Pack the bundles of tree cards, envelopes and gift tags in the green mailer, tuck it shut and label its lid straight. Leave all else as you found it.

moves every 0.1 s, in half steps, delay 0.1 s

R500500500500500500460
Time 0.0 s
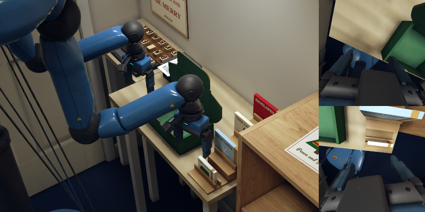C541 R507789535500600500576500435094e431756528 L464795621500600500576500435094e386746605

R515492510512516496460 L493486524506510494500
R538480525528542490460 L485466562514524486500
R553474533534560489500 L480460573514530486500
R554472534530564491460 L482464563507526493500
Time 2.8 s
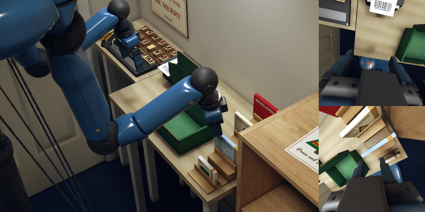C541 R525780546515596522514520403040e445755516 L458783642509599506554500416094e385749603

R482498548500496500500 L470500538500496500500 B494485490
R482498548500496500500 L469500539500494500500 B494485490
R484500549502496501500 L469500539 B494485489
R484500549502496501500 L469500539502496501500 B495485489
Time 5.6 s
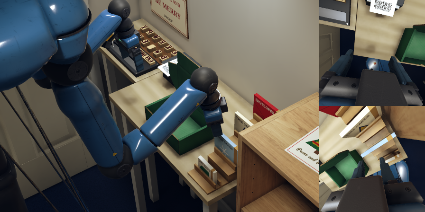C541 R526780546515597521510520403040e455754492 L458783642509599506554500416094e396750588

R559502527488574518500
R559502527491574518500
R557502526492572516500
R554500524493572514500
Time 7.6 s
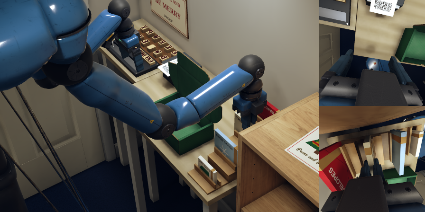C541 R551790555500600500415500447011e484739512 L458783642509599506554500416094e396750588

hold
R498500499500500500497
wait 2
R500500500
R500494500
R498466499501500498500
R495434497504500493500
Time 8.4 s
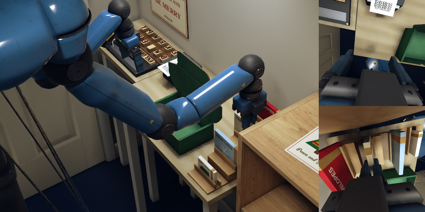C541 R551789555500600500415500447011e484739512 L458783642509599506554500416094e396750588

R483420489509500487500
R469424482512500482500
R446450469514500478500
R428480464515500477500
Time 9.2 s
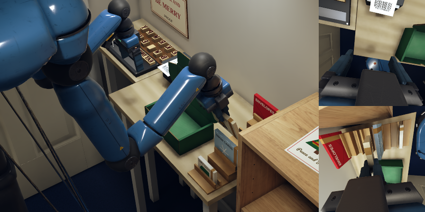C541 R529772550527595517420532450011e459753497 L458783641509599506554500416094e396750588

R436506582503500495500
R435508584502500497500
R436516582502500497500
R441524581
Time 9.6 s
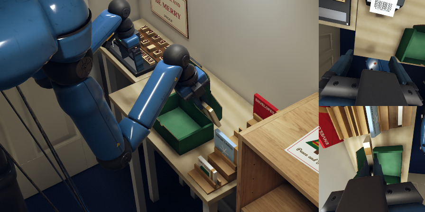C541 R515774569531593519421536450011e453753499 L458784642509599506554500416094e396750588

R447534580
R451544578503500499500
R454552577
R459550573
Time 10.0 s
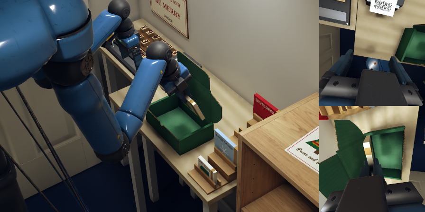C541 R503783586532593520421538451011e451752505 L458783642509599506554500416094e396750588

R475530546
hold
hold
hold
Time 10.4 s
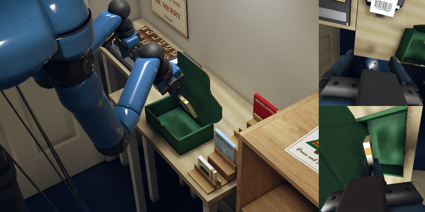C541 R498788594532593520421538451011e451751510 L458784642509599506554500416094e396750588

hold
hold
R507532507
R514566512
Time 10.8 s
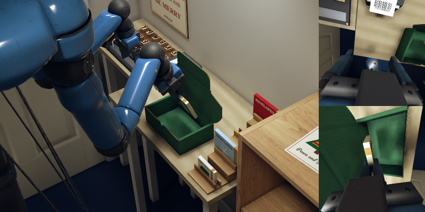C541 R499789594532593520422538451011e451751510 L458783642509599506554500416094e396750588

R515572510500498500500
R513562509
R510546507
R507530504500500500536
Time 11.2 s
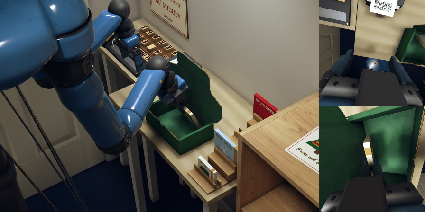C541 R502804597531593520422537450011e452751511 L458783642509599506554500416094e396750588

R503514502
hold
hold
hold
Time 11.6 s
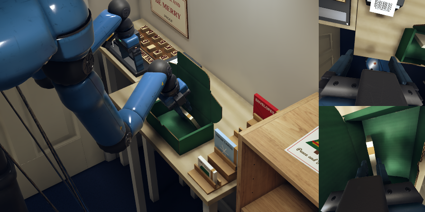C541 R503807597531593520422537450031e453750512 L458783642509599506554500416094e396750588

hold
R497502498
R487512491
R477524485499500502500
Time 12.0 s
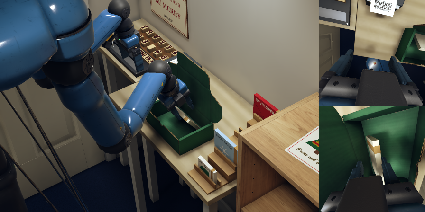C541 R502807597531593520422537450047e452750512 L458783642509599506554500416094e396750588

R477532485497500505500
R482538488494500508500
R487534491494500508500
R490528493494500508500
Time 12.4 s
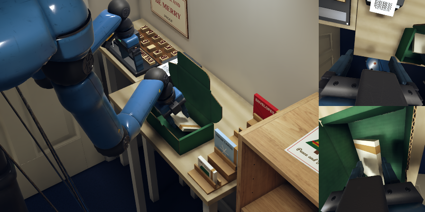C541 R497815594527595517420532449047e451751510 L458783642509599506554500416094e396750588

R488524492494500508500
R488518492496500507500
R493508496
hold
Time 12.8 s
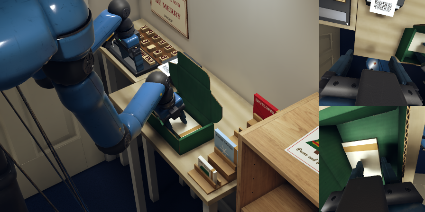C541 R495820592522596514419526448047e452751511 L458783642509599506554500416094e396750588

hold
R495484497
R492464494
R489438488
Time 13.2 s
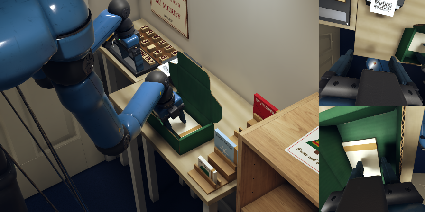C541 R494817592522596514419526448047e451751510 L458783642509599506554500416094e396750588

R491420477499500502493
R510424456
R532438437
R549446427
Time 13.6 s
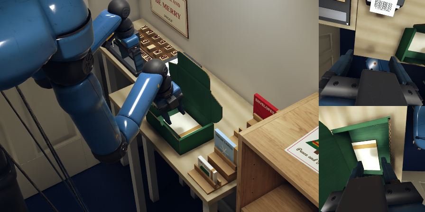C541 R495801585522597514419526448043e450753505 L458783642509599506554500416094e396750588

R558452423
R564456429498500503500
R568456437
R576456447496502502500
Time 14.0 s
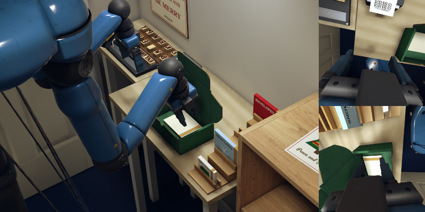C541 R508791569520597514418524448040e450754498 L458783642509599506554500416094e396750588

R581458458495502504500
R589460470495500504500
R594462481494500506500
R597464488496500507500
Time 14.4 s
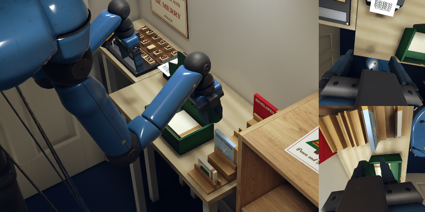C541 R526782560517598511417520447040e459752502 L458783642509599506554500416094e396750588

R596466492496500507500
R592470499493500507500
R585474509493500507500
R580482520494500508500
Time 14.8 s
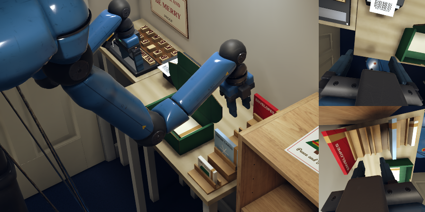C541 R547775560511599507416513447040e477744510 L458783642509599506554500416094e396750588

R576490526493500510500
R571494530492500512500
R564494533493502510500
R542496523496502507500
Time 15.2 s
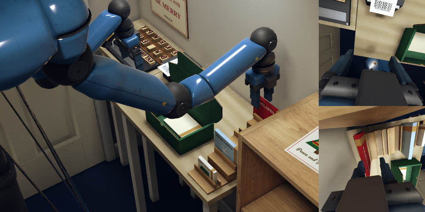C541 R564773565502600501416502446040e495728519 L458783642509599506554500416094e396750588

R515498510499500502500
hold
hold
hold
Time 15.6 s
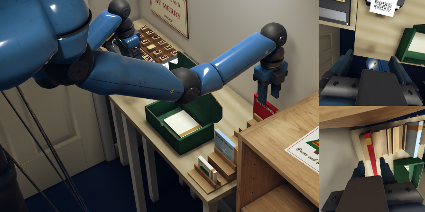C541 R568773567500600500415500447040e501719523 L458783642509599506554500416094e396750588

hold
R501520496
R500538493
R500538493
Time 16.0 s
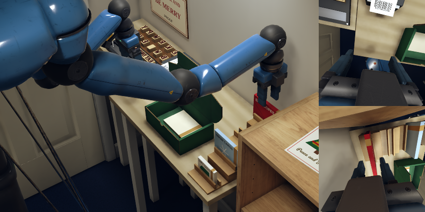C541 R567776567500600500415500447040e501720523 L458783642509599506554500416094e396750588

R499528497500500500469
R500520500
R500512500
R500506500
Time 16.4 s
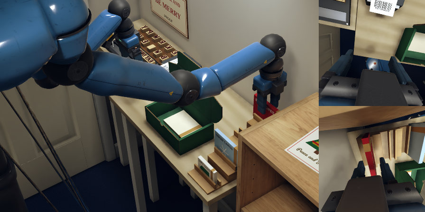C541 R568782566500600500415500447036e501720523 L458783642509599506554500416094e396750588

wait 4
R500498500500500500497
hold
hold
hold
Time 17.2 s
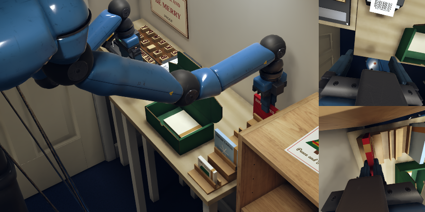C541 R568782566500600500415500447011e501720523 L458783642509599506554500416094e396750588

hold
R498498499
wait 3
R497468498502500497500
R492442494504500493500
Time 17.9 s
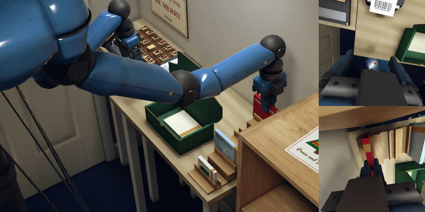C541 R567782566500600500415500447011e501721523 L458783642509599506554500416094e396750588

R477448485508500488500
R461464476511500483500
R441480463511500483500
R422494451510500485500
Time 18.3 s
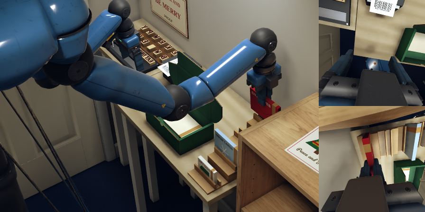C541 R563771563509599506416511447011e492731517 L458784642509599506554500416094e396750588

R413502447509500487500
R411504450508500488500
R413504464508500488500
R416504482505500489500
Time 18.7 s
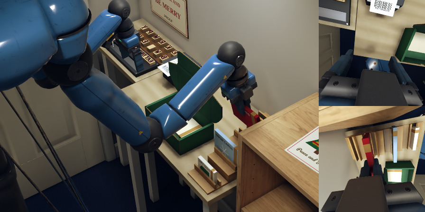C541 R545771553520597513418524448011e473747505 L458783642509599506554500416094e396750588

R419504506504500491500
R422504530504500493500
R427506552504500493500
R433506568503500495500
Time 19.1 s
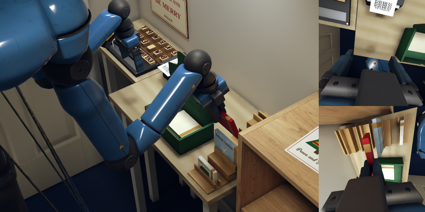C541 R527771554528595517420533449011e457753497 L458783642509599506554500416094e396750588

R437510576504500498500
R441514578504500498500
R446520574
R452526569501498498500
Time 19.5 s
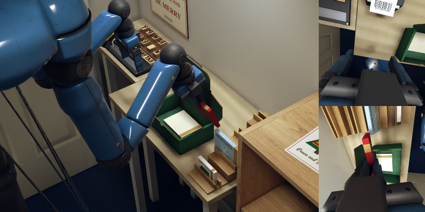C541 R513774570531593519421537451011e452753500 L458783642509599506554500416094e396750588

R457532565
R461536563
R465540561
R466542559
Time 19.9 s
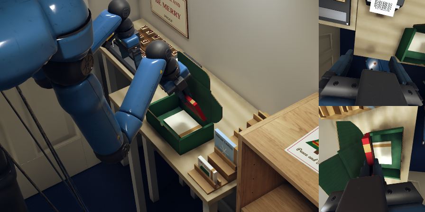C541 R503781585532593520422537450011e451752505 L458783642509599506554500416094e396750588

R474530543
R490512519
R498500503
hold
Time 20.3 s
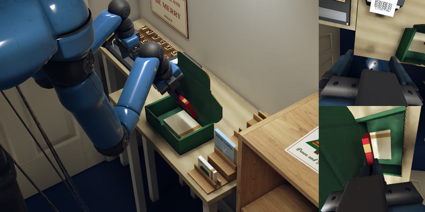C541 R498787594532593520422537450011e451751510 L458784642509599506554500416094e396750588

hold
hold
R510532507
R520562513
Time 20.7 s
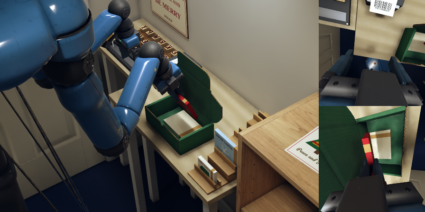C541 R498787594531593520422537450011e451751510 L458783642509599506554500416094e396750588

R520562513
R515548510
R508534506
R504522501501500498536
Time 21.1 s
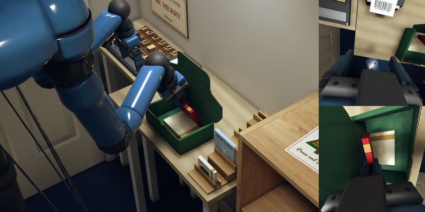C541 R502800597531593520422537450011e452750511 L458783642509599506554500416094e396750588

R503510499
R500502500
hold
hold
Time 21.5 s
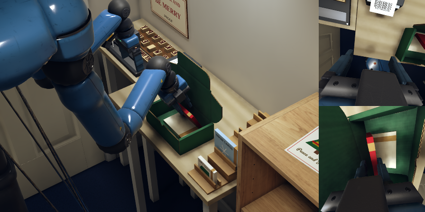C541 R502803597532593520422538450035e452750512 L458783642509599506554500416094e396750588

hold
R498502499
R487512491499500502500
R477524485498500503500
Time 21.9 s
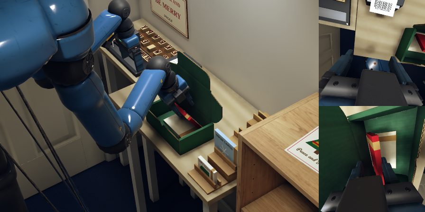C541 R502804597532593520422538450047e452750511 L458783642509599506554500416094e396750588

R477532485497500505500
R480536487496500507500
R483536489494500508500
R487532491494500508500
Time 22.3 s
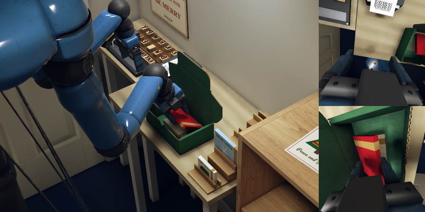C541 R497811594528594517420533449047e451751509 L458783642509599506554500416094e396750588

R488526492496500509500
R488522492497500508500
R493512496498500503500
hold
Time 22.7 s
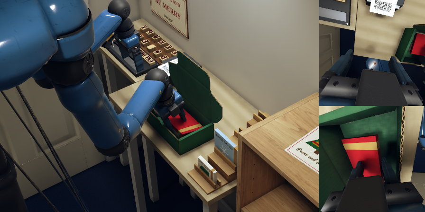C541 R495816592522596515419527448048e451751510 L458783642509599506554500416094e396750588

R498500499
hold
R498498499
R497482498
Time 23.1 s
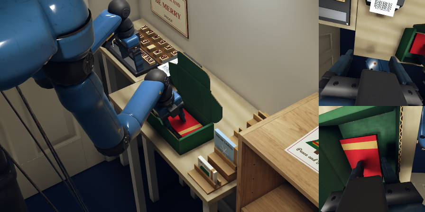C541 R494817592522596514419526448047e451751510 L458783642509599506554500416094e396750588

R492464494
R487440487
R489424476499500502493
R506434451
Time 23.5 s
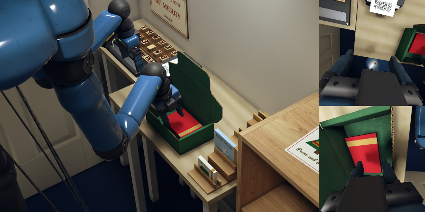C541 R492806590522596514419526448047e450752508 L458783642509599506554500416094e396750588

R525456426
R536472409
R541480405497502501500
R542488408495500504500
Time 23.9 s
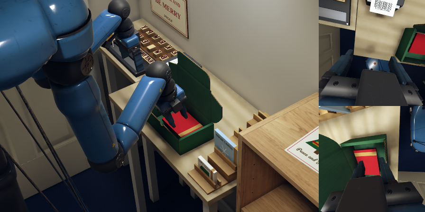C541 R498797573521597514418525448040e448754497 L458783642509599506554500416094e396750588

R543496411496500507500
R541504417493500510500
R539510423491500511500
R539518427489502512500
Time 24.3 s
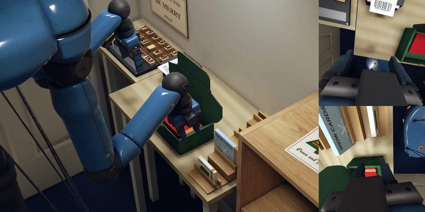C541 R507797554515598511417518447040e446755490 L458783642509599506554500416094e396750588

R538524429489502517500
R538524432488500518500
R534522438487500516500
R520514463
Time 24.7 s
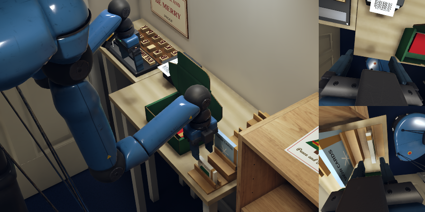C541 R515802538502600502416503447040e449755490 L458783642509599506554500416094e396750588

R506504487498500503500
hold
hold
hold
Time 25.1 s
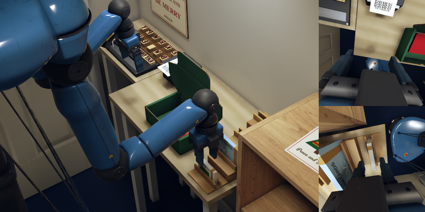C541 R517803535499600501415500447040e451755491 L458783642509599506554500416094e396750588

hold
R502500501
R502502501
hold
hold
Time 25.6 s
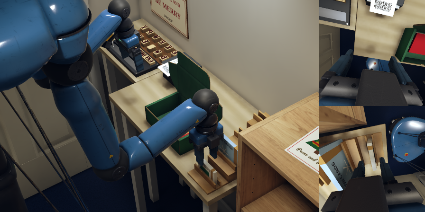C541 R517803535500600500415500447040e452755491 L458783642509599506554500416094e396750588

hold
R502516494498500499500
R504534486
R503536488
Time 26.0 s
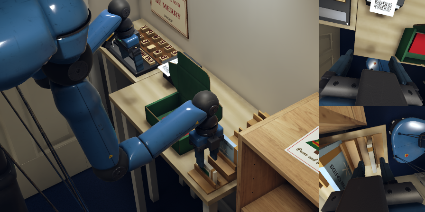C541 R517806535500600500415500447040e451755491 L458783642509599506554500416094e396750588

R501530496501500498469
R498522499
R498514499500500500500
hold
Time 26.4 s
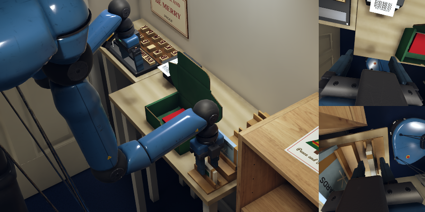C541 R517812534501600500415500447040e450755490 L458783642509599506554500416094e396750588

hold
hold
hold
hold
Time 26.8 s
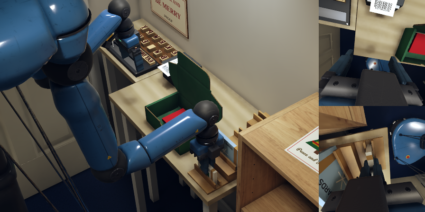C541 R517812533500600500415500447011e450755490 L458783642509599506554500416094e396750588

hold
R499466502501500498497
R496430502502500497500
R488418511506500492500
R479422524509500487500
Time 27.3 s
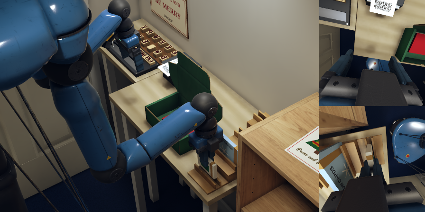C541 R517803534503600501415503447011e450755489 L458783642509599506554500416094e396750588

R461444551510500485500
R450470575510500485500
R454484592510500485500
R461492599510500485500
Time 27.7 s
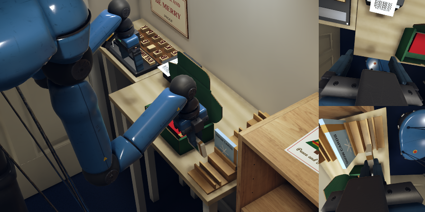C541 R508792547514599509417517447011e445755488 L458783642509599506554500416094e396750588

R473498602509500487500
R482500603509500487500
R487502599509498489500
R489506593508498491500
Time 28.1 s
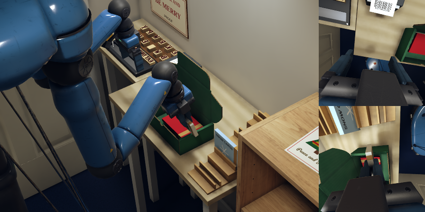C541 R503792569525596515419529449011e447755494 L458783642509599506554500416094e396750588

R491508585506500492500
R492510581504500493500
R494510578506500494500
R494510570505500496500
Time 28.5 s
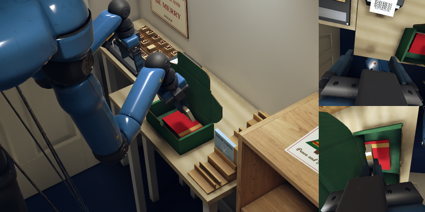C541 R501794588530593518421535450011e450753504 L458783642509599506554500416094e396750588

R496504543502500497500
R498500513
hold
hold
